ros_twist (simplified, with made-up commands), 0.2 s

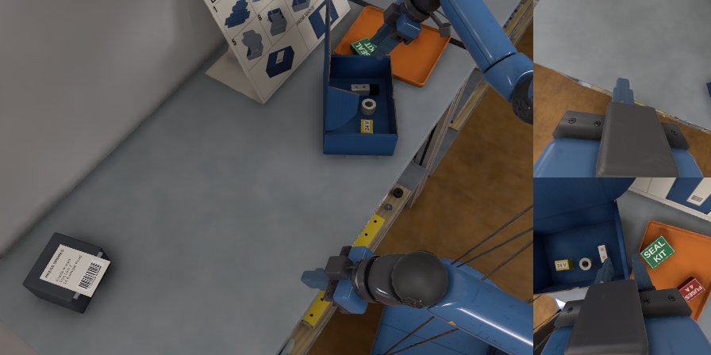R 464 -423 908, 47 16 -87, 32 -95 0, 36. L 408 208 962, 69 -3 -72, -2 -100 2, 0. Base. Camera 323 530 1818, 23 -48 -85, -92 -38 -4

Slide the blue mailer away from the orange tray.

right_twist: {linear: {x: 0.050, y: 0.008, z: -0.113}, angular: {x: 0.00, y: 0.00, z: 0.00}}
right_gripper: {position: 0.036}
left_twist: {linear: {x: 0.000, y: 0.000, z: 0.000}, angular: {x: 0.00, y: 0.00, z: 0.00}}
left_gripper: {position: 0.000}
cmd_vel: {linear: {x: 0.000, y: 0.000}, angular: {z: 0.00}}
